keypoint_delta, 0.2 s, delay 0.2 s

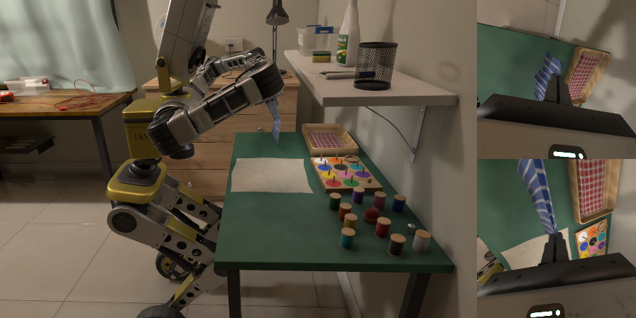R 132 342 1117, 39 92 -2, 92 -39 -5, 2. L 147 342 1306, 39 92 -2, 92 -39 -5, 2. Base. Camera 1212, -1 42 91, 100 3 0

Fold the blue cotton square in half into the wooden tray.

R509511498566466496552461497 L506512498553459497567465497 B500500500
